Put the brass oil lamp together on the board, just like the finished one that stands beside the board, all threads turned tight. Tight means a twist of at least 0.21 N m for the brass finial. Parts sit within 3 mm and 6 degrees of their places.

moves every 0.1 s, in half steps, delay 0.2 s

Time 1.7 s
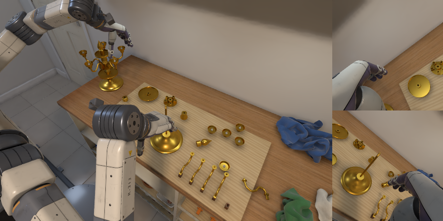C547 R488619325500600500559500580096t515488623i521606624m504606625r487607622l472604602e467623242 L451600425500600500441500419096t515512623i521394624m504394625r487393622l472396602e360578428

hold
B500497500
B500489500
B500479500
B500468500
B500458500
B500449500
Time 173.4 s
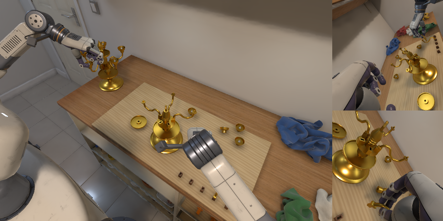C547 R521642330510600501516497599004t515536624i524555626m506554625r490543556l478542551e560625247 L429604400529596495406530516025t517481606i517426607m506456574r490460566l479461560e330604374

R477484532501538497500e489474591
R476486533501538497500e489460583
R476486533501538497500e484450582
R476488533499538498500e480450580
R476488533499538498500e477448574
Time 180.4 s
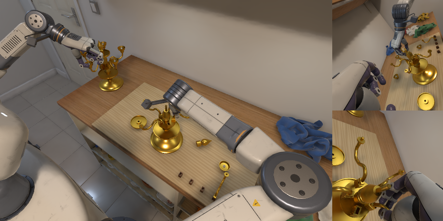C547 R509639369516599503481501598004t516535624i524554625m506553625r490543556l478542551e552585276 L429604400529596495406530516025t517481606i517426607m506456574r490460566l479461560e330603374

R496500512501464502500
R496500512500466500500e501514506
R494500513502466499500e499514510
R491500512502464499500e498516513
R493500511500464500500
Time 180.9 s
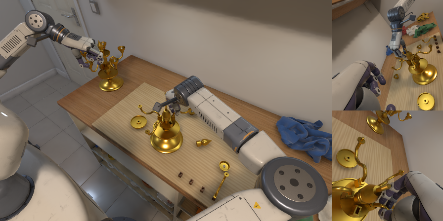C547 R507639373514599508449500586004t516535624i524554625m506553625r490543556l478542551e553590277 L429604400529596495406530516025t517481606i517426607m506456574r490460566l479461560e330603374

R493500509500470500500
R494500506500480500500
R497500502
R500500500500502500500
R503500498500508500500
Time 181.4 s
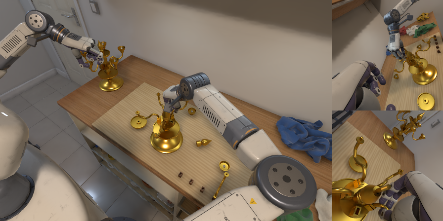C547 R506639375512599511432500573004t516535624i524554625m506553625r490543556l478542551e553594280 L429604400529596495406530516025t517481606i517426607m506456574r490460566l479461560e330603374

R502500496500510500500
hold
hold
hold
Rt500506498i499498499m500497498
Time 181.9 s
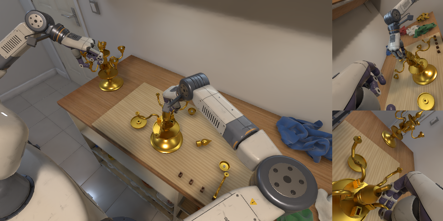C547 R506640374513599511436500577004t516535624i524554625m506553625r490543556l478542551e553593279 L429604400529595495406530516025t517481606i517426607m506456574r490460566l479461560e330603374

Rt500501500i500499500m500499500
Rt500498500i500502500m500502500
Rt500496500i500504500m500504500
Rt500493500i501510500m500511500r500499502l500499501
Rt500495500i500508500r500497503l501498505
Rt500499500m500506500r500498506l500499504
Ri499501500r500499504l501498504
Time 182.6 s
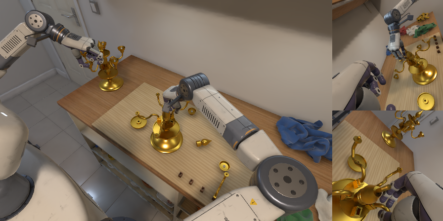C547 R506639374513599511436500577018t515529624i525562625m506561625r490542557l478541551e553593279 L429604400529595495406530516025t517481606i517426607m506456574r490460566l479461560e330603374

Rl501499504
Rr500500502l501500504
Rr500500502
Rr500500502
Rr500500502l500500501
